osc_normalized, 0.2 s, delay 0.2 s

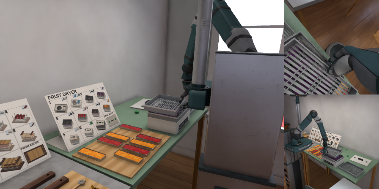R 319 296 157, 1 58 -81, -4 -81 -58, 4, tips 15 36 124, 24 55 126, 6 56 125. Base. Camera -915 96 548, 91 34 -26, 35 -93 2

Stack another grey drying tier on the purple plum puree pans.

[0.053, -0.036, -0.011, -0.014, 0.014, -0.048, 1.00, 0.000, 0.000, 0.000, 0.000, 0.000, 0.000, 0.000, 0.000, 0.000, 0.000, 0.000, 0.000]
